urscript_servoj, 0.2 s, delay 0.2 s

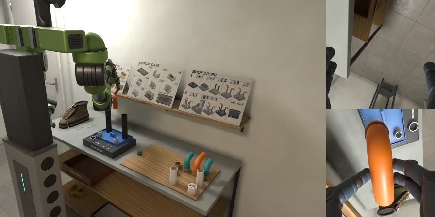R joints -40 45 79 -24 -95 -132, 604 181 1178, -3 17 -99, -97 23 7, 26, tips 0 -20 144, 12 23 146, -12 23 146. L joints 48 -20 122 -28 -111 -35, 230 478 927, 21 38 -90, -94 -18 -29, 126, tips 0 75 145, 12 -74 147, -12 -74 147. Torso joints 737. Base. Camera -609 -1021 1700, 80 50 -35, 54 -84 4
servoj([-0.6908, 0.7885, 1.3847, -0.4152, -1.6528, -2.2979]) # right
rq_move(202) # right
set_thumb([0.000, -0.020, 0.144]) # right
set_index([0.012, 0.023, 0.146]) # right
set_middle([-0.012, 0.023, 0.146]) # right
servoj([0.8308, -0.3516, 2.1364, -0.4952, -1.9296, -0.6133]) # left
rq_move(0) # left
set_thumb([0.000, 0.075, 0.145]) # left
set_index([0.012, -0.074, 0.147]) # left
set_middle([-0.012, -0.074, 0.147]) # left
set_torso([0.737])
set_base([0.000, 0.000, 0.0000])

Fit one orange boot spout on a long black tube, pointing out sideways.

servoj([-0.7708, 0.9202, 1.0922, -0.3452, -1.4548, -2.3290]) # right
rq_move(232) # right
set_thumb([0.000, 0.015, 0.124]) # right
set_index([0.012, -0.009, 0.131]) # right
set_middle([-0.012, -0.009, 0.132]) # right
servoj([0.8293, -0.3530, 2.1384, -0.4951, -1.9304, -0.6122]) # left
set_base([0.000, 0.000, -0.0002])
